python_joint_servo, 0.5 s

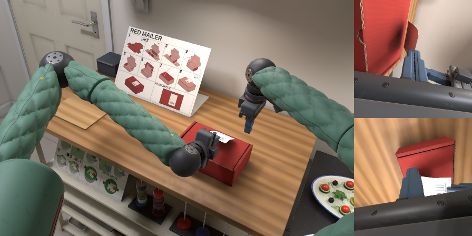R joints 124 34 -114 93 117 -85 -36, 810 -145 172, 0 0 -100, -100 3 0, 0. L joints 109 24 -103 125 31 -92 15, 735 -65 143, 95 -2 -31, 31 -1 95, 0. Torso joints 463. Base. Camera -3 -335 817, 69 39 -61, 52 -85 4
right.servo_j([2.166, 0.594, -1.994, 1.627, 2.044, -1.483, -0.637])
right.gripper.move(0.000)
left.servo_j([1.911, 0.417, -1.794, 2.177, 0.536, -1.598, 0.261])
left.gripper.move(0.000)
torso.move(0.463)
base.move(0.000, 0.000, 0.000)

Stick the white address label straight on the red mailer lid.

left.servo_j([1.910, 0.420, -1.794, 2.177, 0.534, -1.595, 0.259])
base.move(0.000, 0.000, 0.001)
